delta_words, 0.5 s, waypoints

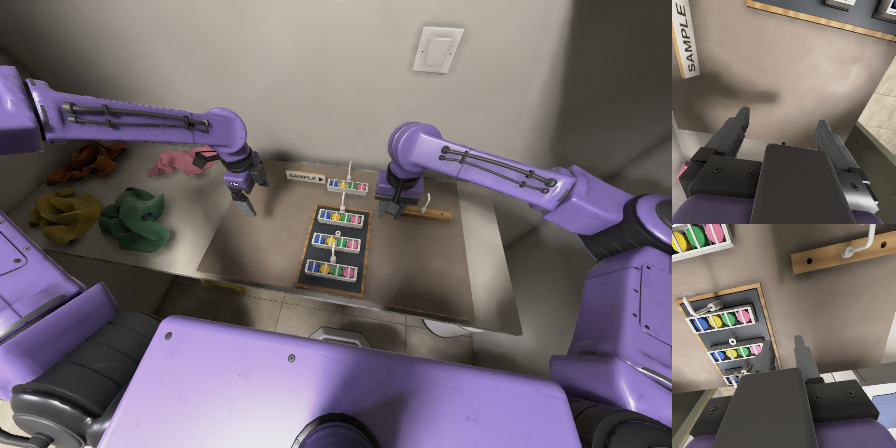R 137 480 324, -1 100 0, 99 1 -17, 30. L -217 488 380, 0 100 0, -17 0 -99, 94. Base. Head 9 59. Camera 628, 0 86 52, 100 0 0

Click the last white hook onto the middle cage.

R right 136 down 11 away 80 tipaway 0 L right 0 tipaway 0 B500500500 E500500
